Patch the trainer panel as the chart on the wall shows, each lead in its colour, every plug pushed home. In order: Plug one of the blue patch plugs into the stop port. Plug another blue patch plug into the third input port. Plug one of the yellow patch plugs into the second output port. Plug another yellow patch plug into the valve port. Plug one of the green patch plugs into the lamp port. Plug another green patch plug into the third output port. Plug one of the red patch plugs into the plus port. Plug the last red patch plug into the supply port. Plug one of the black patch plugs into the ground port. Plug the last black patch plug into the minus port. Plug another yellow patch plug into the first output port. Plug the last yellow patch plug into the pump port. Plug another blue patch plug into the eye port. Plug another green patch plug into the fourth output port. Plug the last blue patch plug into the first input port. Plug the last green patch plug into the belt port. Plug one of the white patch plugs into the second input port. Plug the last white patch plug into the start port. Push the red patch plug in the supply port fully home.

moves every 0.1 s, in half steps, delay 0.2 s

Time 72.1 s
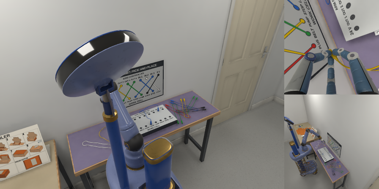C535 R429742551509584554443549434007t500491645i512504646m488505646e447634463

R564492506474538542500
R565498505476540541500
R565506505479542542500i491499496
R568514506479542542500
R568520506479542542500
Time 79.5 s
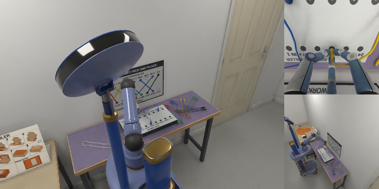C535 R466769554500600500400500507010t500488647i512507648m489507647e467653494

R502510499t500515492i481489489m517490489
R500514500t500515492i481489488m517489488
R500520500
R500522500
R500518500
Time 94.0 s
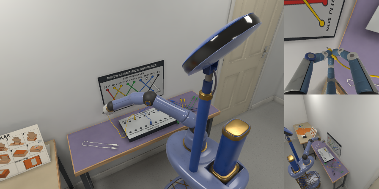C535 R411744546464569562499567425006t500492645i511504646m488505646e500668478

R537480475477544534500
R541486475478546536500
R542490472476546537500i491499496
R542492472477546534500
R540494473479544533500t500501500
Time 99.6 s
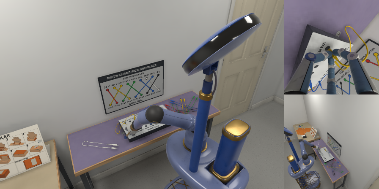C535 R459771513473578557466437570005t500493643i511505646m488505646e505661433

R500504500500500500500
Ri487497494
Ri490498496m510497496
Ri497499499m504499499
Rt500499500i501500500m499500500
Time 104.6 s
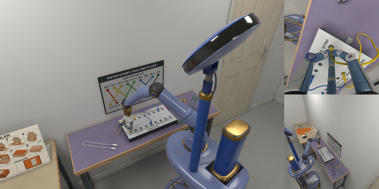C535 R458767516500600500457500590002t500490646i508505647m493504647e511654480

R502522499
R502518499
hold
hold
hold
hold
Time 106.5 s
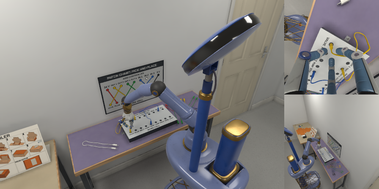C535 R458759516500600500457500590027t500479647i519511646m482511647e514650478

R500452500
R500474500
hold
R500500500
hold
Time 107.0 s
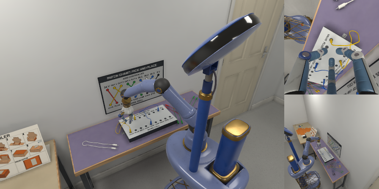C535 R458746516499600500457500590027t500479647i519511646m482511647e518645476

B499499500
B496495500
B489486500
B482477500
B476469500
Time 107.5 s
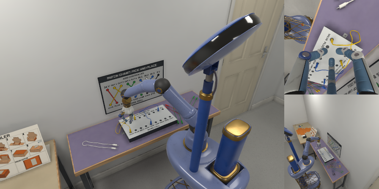C535 R460746516500600500457500590027t500479647i519511646m482511647e519645476

B472465500
B471464500
B473466500
B477471500
B483478500
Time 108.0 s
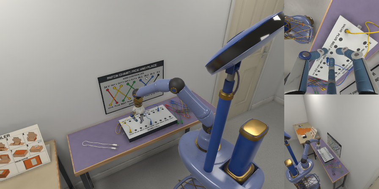C535 R479746514500600500457500590027t500479647i519511646m482511647e539645475

B490488500
hold
hold
hold
hold
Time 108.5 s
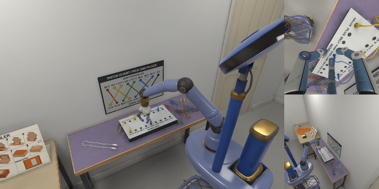C535 R491746514500600500457500590027t500479647i519511646m482511647e551645474

hold
hold
hold
R506500504
R527506518494504501500
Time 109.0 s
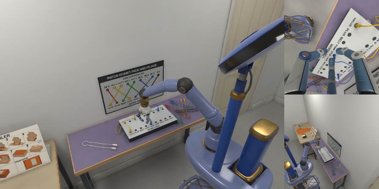C535 R491746514500600500457500590027t500479647i519511646m482511647e551645474

R556510537487510500500
R584512556480514501500
R601512568476516501500
R607508574473516500500
R607506574472516498500
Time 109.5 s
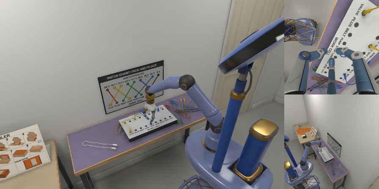C535 R504748522499599490464509593027t500479647i519511646m482511647e556644480

R606504572474516497500
R606504572474518497500
R607504574473518496500
R609506575473516496500
R608510573470516495500
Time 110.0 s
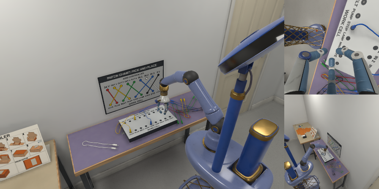C535 R529749539497595469477529593027t500479647i519511646m482511647e566647498

R607514570470518493500
R605526566469518491500
R599542560468518489500
R582570544468516489500
R564594526470514490500
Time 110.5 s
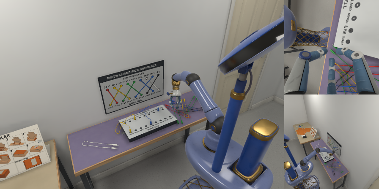C535 R559753559495582443495557582027t500479647i519511646m482511647e576664520

R537594506480510492500
R515580495491504496500
R502558490
R500540491
R500520496
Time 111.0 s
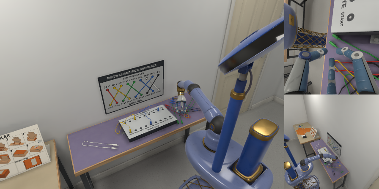C535 R571773563494570429506571570027t500479647i519511646m482511647e584694534

R499508498
hold
hold
hold
R498506474500498500500
R495514451500496500500
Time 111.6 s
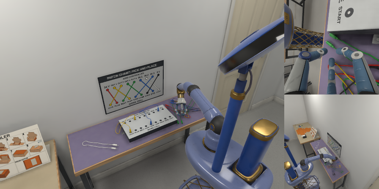C535 R571777562494571430506571571027t500479647i519511646m482511647e584696534

R495524445502496499500e472458485
R495532455502496499500e476478488
R496534470e484498495
R499528485500498500500
R499516494
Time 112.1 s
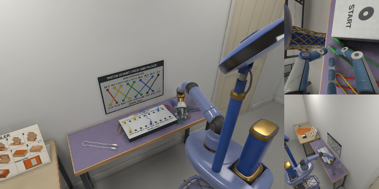C535 R570782552496571430504570571027t500479647i519511646m482511647e579689531

Ri500501501
Rm499503501
Ri500503502m499504501
hold
Ri501504502m499505501
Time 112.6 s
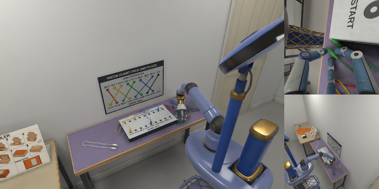C535 R570786550496571430504570571024t500479647i518508645m482508646e578690531

Ri501505502
Rm499506501
Rt500503500i499503502m501503501
Rt500505500i497500501m507499501
R499506494t500505500i496500501m508498501
Rt500505500i496500501m504500501
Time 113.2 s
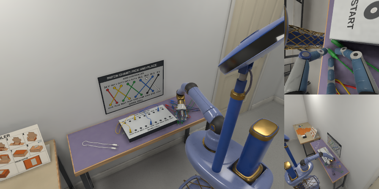C535 R570785550496572430504570571024t500479647i517508646m482508646e578690531

R500506496t500505500i496500500m504500500
Rt500501500i499502500
Rt500502498i495500498m506499498
Rt500503497i493499496m508498496
R499502498t500505498i492498497m508498497
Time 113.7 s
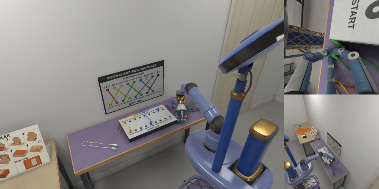C535 R570786550496571430504570571011t500487647i514505646m487505646e578690531

R499494498m508498497
R499482498
R500470500t500501499i492499497
R500460500m508498496
R500446500
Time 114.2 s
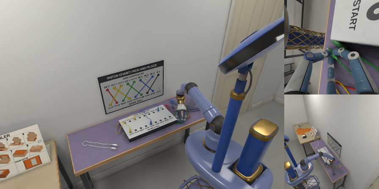C535 R570785549496571430504570571007t500490645i513504646m489504646e578688531

R500436500
R500454500
hold
Ri491498496m509499496
Rt500500501
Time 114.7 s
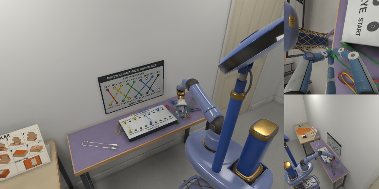C535 R570772549496572430504570572007t500490644i513505646m489504646e578679528

hold
hold
hold
hold
R500480518527500496500
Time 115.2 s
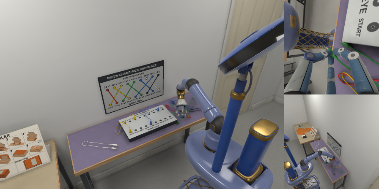C535 R570772549497571430504570571007t500490645i513504646m489504646e578679528

R500464536552502492500
R499460538564504490500i491499496
R498470537568504488500m509500496
R498476532571502489500
R496478529572502491500
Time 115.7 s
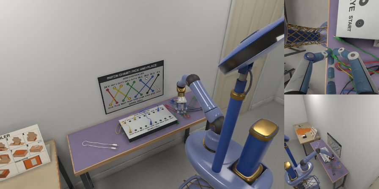C535 R570767556499589454508546588007t500490645i513505646m489504646e576664519

R498482528572504491500
R498484528569504490500
R496482524569504490500
R497480521568504493500
R497474521569502495500
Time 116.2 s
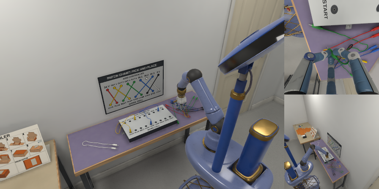C535 R570763566506599514512485598007t500490645i513505646m489504646e571645498

R498462523566502494500
R496438524553502494500
R498414523534502496500
R500402518517502498500
R500396513
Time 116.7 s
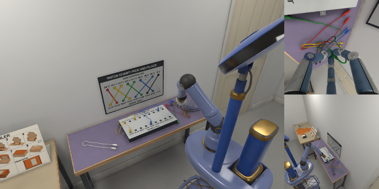C535 R569755572511578561513438577007t500490645i513505646m489504646e556644480

R499394507
R501394506501500497500
R500394504
R500396504t500499500
R499396503
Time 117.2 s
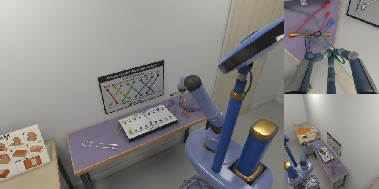C535 R569726576512571569513430570007t500490645i513505646m489504646e561636465

R499396503
R498396505e511492472
R498400505
R495420507
R496442509
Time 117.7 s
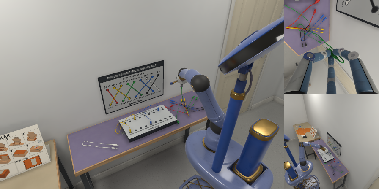C535 R569699577512571569513430570008t500490645i513505646m489504646e567632455

R496454511
R496456509
R496460506
R496466506
R498470505
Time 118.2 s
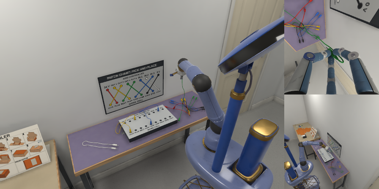C535 R568684579512571569513430570008t500490645i513505646m489504646e568631455

R499472503
R499474503
R499478503
R498476501
R500470500
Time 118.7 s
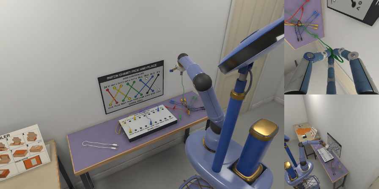C535 R568676580512571569513430570008t500490645i513505646m489504646e570630456

R500452500
R502436499
R504416494
R506400490
R509396487
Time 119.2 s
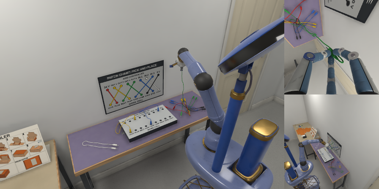C535 R567666580512571569512429570008t500489645i513505646m489504646e571629456

R511398486
R506398490
R503400496
R500420500
R499444503
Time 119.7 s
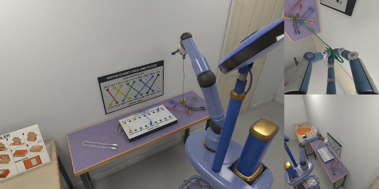C535 R569638577512571569512429570008t500489645i513505646m489504646e576628461

R499472503
hold
R500498500
hold
hold
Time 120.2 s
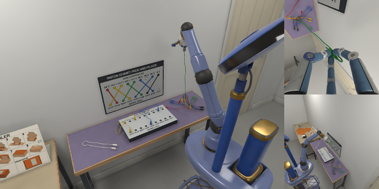C535 R569625577512571569512430570008t500489645i513505646m489504646e575630470

hold
hold
hold
hold
Ri490499496
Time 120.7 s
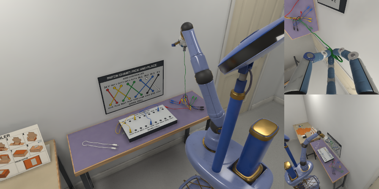C535 R569625577512571569512429570008t500489645i513505646m489504646e575630470

hold
hold
hold
hold
hold
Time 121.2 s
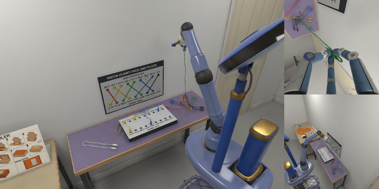C535 R569625577512571570512429570008t500489645i513505646m489504646e575630470

hold
Rt500499501
hold
hold
hold
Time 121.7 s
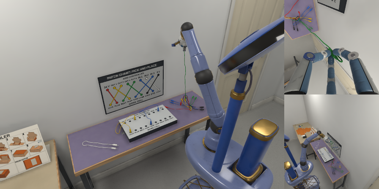C535 R569625577512571570512429570008t500489645i513505646m489504646e575630470

hold
Rt500501499i491498496
hold
hold
hold
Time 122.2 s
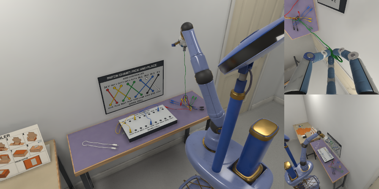C535 R569625577512571570512429570008t500489645i513505646m489504646e575630470

hold
R487468496516500496500
R474436493530500494500
R467422488537500493500
R469422491539500494500e479504463
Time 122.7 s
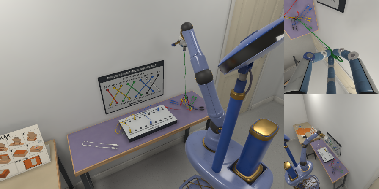C535 R569625577512570570512429569008t500489645i513505646m489504646e575629468

R467424492539500494500e474506466
R467428492537500493500e477506471
R479452495524500495500
hold
hold
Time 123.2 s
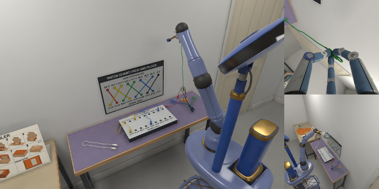C535 R560603575516540590507408539008t500489645i513505646m489504646e571630460

hold
hold
R500500500
hold
hold
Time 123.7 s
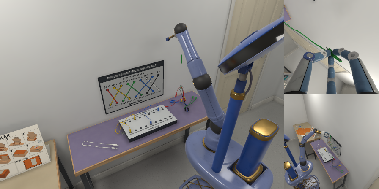C535 R559600575516536592506407535008t500489645i513505646m489504646e570630459

Rt500502499i493498497m508498496
hold
R503500501
Ri492499497
Rm508499497
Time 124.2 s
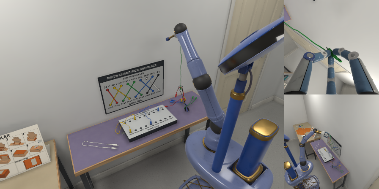C535 R559600575516536592506407535008t500490644i513504646m489504646e570630459

hold
R500500500
hold
hold
hold
